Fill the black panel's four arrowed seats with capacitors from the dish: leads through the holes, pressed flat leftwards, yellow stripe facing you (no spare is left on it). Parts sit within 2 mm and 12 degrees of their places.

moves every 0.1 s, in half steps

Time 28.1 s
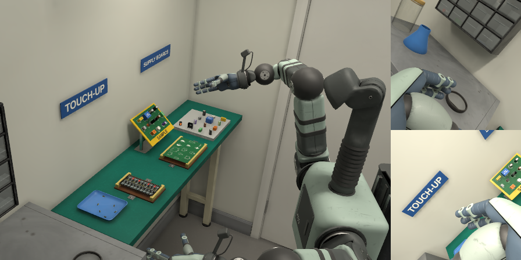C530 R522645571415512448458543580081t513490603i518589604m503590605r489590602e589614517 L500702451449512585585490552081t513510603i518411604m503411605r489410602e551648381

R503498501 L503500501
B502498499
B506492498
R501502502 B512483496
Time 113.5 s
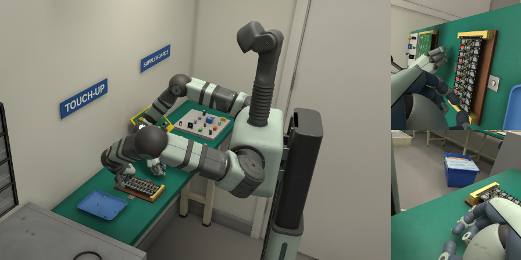C530 R494762609559580498496500400004t514527590i515552592m506536562r492534555e505673632 L456745569468591525429494430004t514473590i515448592m506464562r492466555e486655496

R499500491
R499498491
R499498491
R499500491
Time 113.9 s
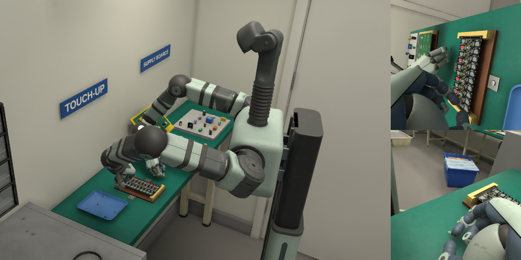C530 R494762607559580498496500400004t514527590i515552592m506536562r492534555e505673631 L456745569468591525429494430004t514473590i515448592m506464562r492466555e486655496

R499500491
R499500491
hold
hold
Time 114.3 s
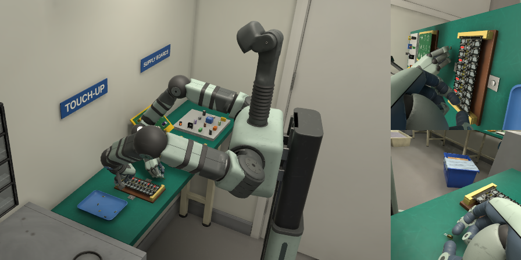C530 R493762606559580498496500400004t514527590i515552592m506536562r492534555e504673631 L456745569468591525429494430004t514473590i515448592m506464562r492466555e486655496

hold
R505496504
R509496506
R510498508
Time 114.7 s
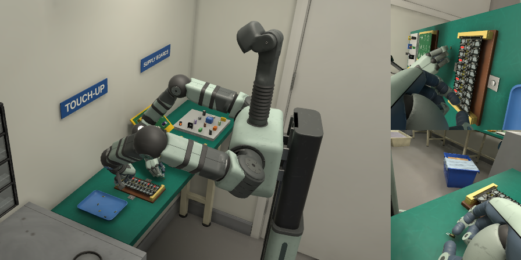C530 R494762607559580498496500400004t514527590i515552592m506536562r492534555e505673631 L456745569468591525429494430004t514473590i515448592m506464562r492466555e486655496

R510498508
hold
R505498504
R502498503
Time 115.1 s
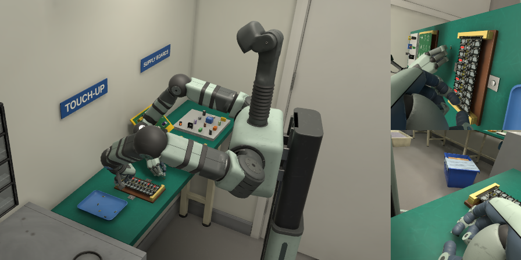C530 R495761608559580498495500400004t514527590i515552592m506536562r492534555e505672631 L456745569468591525429494430004t514473590i515448592m506464562r492466555e486655496

R502498503
hold
R504500502
R502500503
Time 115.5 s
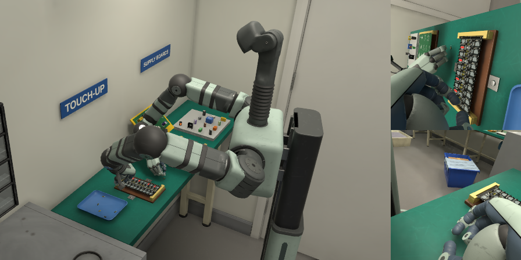C530 R495762609559580498495500400004t514527590i515552592m506536562r492534555e505672632 L456745569468591525429494430004t514473590i515448592m506464562r492466555e486655496

R502498503
hold
hold
R502500496
R500500493
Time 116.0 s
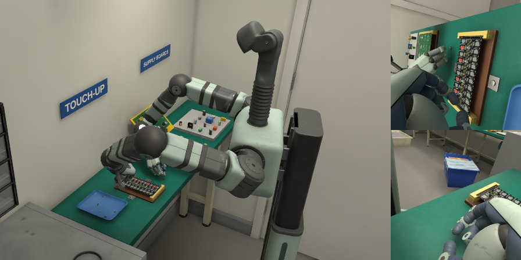C530 R495761609559580498495500400004t514527590i515552592m506536562r492534555e505672632 L456745569468591525429494430004t514473590i515448592m506464562r492466555e486655496

R499500491
R499500491
R499498491
R499498491
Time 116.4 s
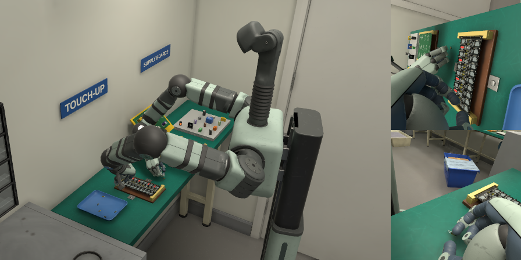C530 R494762607559580498496500400004t514527590i515552592m506536562r492534555e505673631 L456745569468591525429494430004t514473590i515448592m506464562r492466555e486655496

R499500491
R499500491
hold
hold
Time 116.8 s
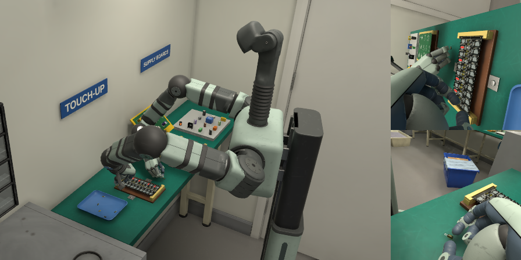C530 R493762606559580498496500400004t514527590i515552592m506536562r492534555e504673631 L456745569468591525429494430004t514473590i515448592m506464562r492466555e486655496

hold
R507498503
R509498506
R509498506
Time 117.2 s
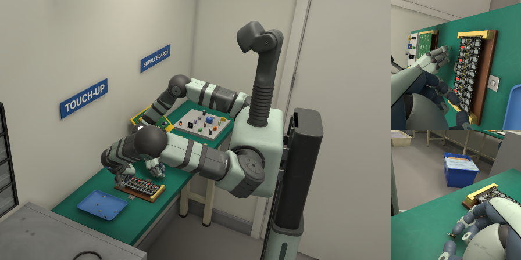C530 R494762607559580498496500400004t514527590i515552592m506536562r492534555e505673631 L456745569468591525429494430004t514473590i515448592m506464562r492466555e486655496

R507498507501502502500
R507498507
R505498504
R502498503
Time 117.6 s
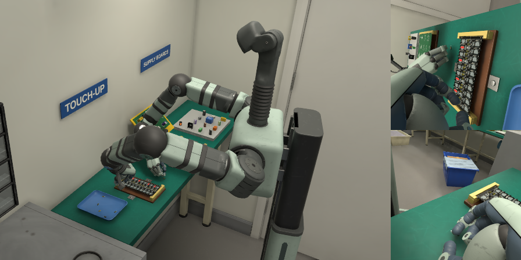C530 R495762608559581497495501400004t514527590i515552592m506536562r492534555e505672631 L456745569468591525429494430004t514473590i515448592m506464562r492466555e486655496

hold
R502498503
hold
R502498503
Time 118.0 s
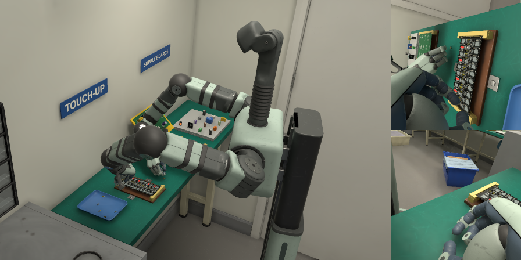C530 R495761609559581497495501400004t514527590i515552592m506536562r492534555e505672631 L456745569468591525429494430004t514473590i515448592m506464562r492466555e486655496

hold
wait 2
R502500496
R500500493
R499500491
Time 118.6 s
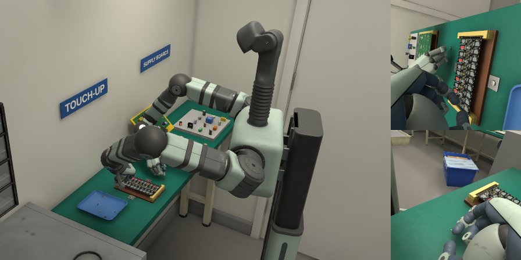C530 R494762608559581497495501400004t514527590i515552592m506536562r492534555e505672631 L456745569468591525429494430004t514473590i515448592m506464562r492466555e486655496

R499500491
R499498491
R499498491
R499500491
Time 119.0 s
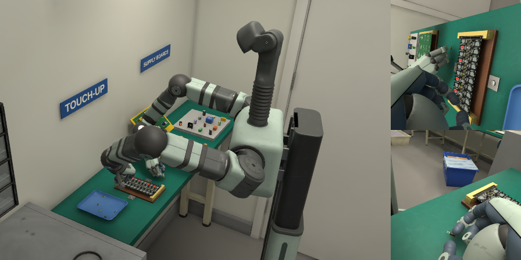C530 R493762607559581498495501400004t514527590i515552592m506536562r492534555e505672631 L456745569468591525429494430004t514473590i515448592m506464562r492466555e486655496

R499500491
hold
hold
hold
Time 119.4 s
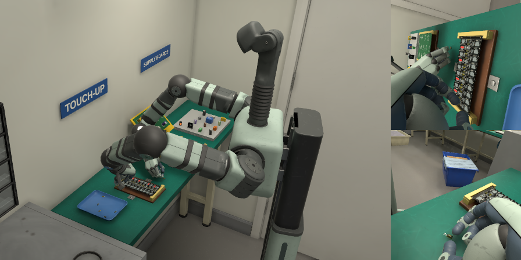C530 R493762606559581498495501400004t514527590i515552592m506536562r492534555e504672630 L456745569468591525429494430004t514473590i515448592m506464562r492466555e486655496

R506498501
R507498503
R508498504
R507498507
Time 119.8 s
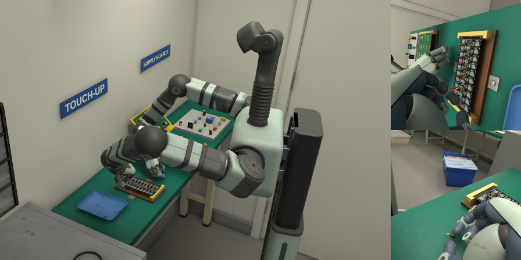C530 R494762606559581497495501400004t514527590i515552592m506536562r492534555e505672630 L456745569468591525429494430004t514473590i515448592m506464562r492466555e486655496

R507498507
R506498506
R505498504
R504498502
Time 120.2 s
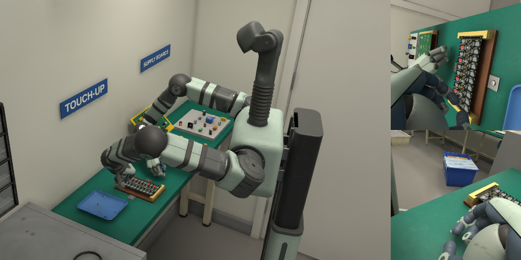C530 R495762608559581497495501400004t514527590i515552592m506536562r492534555e505672631 L456745569468591525429494430004t514473590i515448592m506464562r492466555e486655496

R504498502
R502498503
R502498503
R502498503
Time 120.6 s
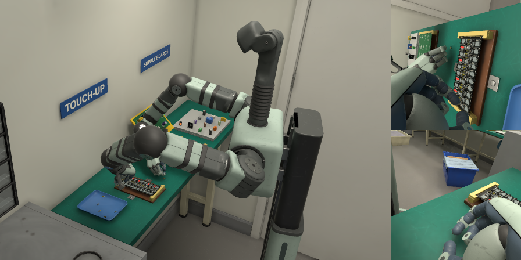C530 R495761609559581497495501400004t514527590i515552592m506536562r492534555e505672631 L456745569468591525429494430004t514473590i515448592m506464562r492466555e486655496

hold
R504500502
hold
hold
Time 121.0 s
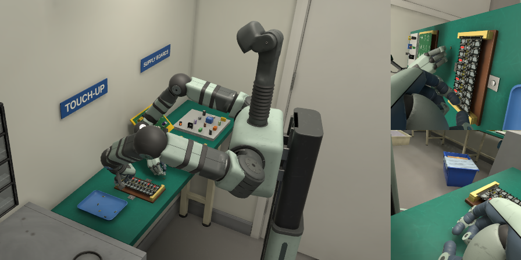C530 R495762609559581497495501400004t514527590i515552592m506536562r492534555e505672632 L456745569468591525429494430004t514473590i515448592m506464562r492466555e486655496

R499498496
R500498493
R500500493
R499500491
